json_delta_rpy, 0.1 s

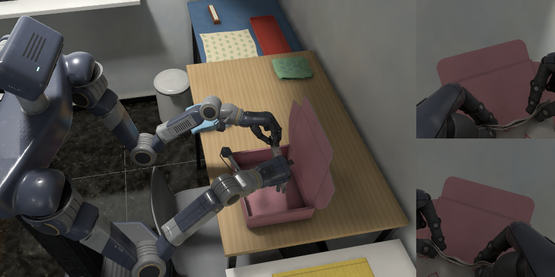R 682 -1 1068, 47 51 -72, 81 8 59, 0, tips 14 37 126, 24 48 125, 7 51 127, -10 43 56, -22 42 51. L 674 89 1070, 57 -41 -71, -80 -9 -59, 0, tips 15 -36 125, 25 -48 125, 6 -48 126, -10 -43 55, -22 -42 51. Base. Camera 445 -641 1996, 1 63 -78, 100 -3 -1

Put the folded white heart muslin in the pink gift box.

{"right": {"position": {"x": 9.2, "y": 0.9, "z": -6.6}, "rotation": {"roll": -0.1, "pitch": -0.2, "yaw": 0.5}}, "left": {"position": {"x": 8.6, "y": 0.7, "z": -7.1}, "rotation": {"roll": 0.2, "pitch": 0.1, "yaw": 0.4}}}
